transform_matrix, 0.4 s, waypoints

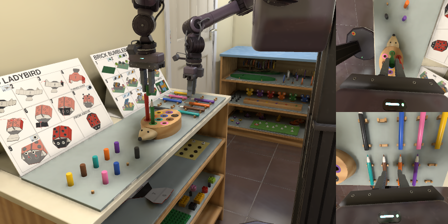R 390 -260 83, 7 4 -100, -13 -99 -5, 32. L 462 61 192, 0 0 -100, 98 -20 0, 15. Base. Camera 108 920 468, 29 -88 -36, -95 -30 -3
right matrix: 0.988 -0.135 0.068 0.390 -0.138 -0.990 0.042 -0.260 0.062 -0.051 -0.997 0.083; gripper: 0.032
left matrix: 0.199 0.980 0.000 0.462 0.980 -0.199 0.004 0.061 0.004 0.000 -1.000 0.192; gripper: 0.015
base: 0.000 0.000 0.000

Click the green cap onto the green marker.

right matrix: 0.977 -0.201 -0.072 0.388 -0.200 -0.980 0.012 -0.290 -0.073 0.002 -0.997 0.080
left matrix: 0.198 0.980 0.001 0.461 0.980 -0.198 0.000 0.038 0.000 0.001 -1.000 0.191; gripper: 0.000
